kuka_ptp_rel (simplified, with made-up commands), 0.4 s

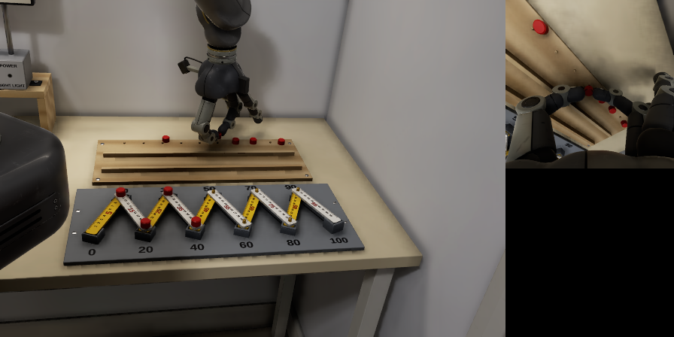R joints -18 62 -19 77 12 49 -18, 724 68 19, 5 0 -100, 100 -8 5, 12, tips 0 -20 158, 30 113 166, 0 15 160, -30 117 164. Torso joints 784. Camera -144 -406 520, 79 35 -50, 45 -89 10

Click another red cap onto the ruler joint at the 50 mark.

PTP_REL {A1 -0.45, A2 -8.71, A3 -0.83, A4 13.83, A5 2.07, A6 -5.58, A7 -2.29}
GRIP(7.9)
SET_ring({ring_x 0.0, ring_y -1.9, ring_z 1.5})
SET_torso({t1 -1.4})
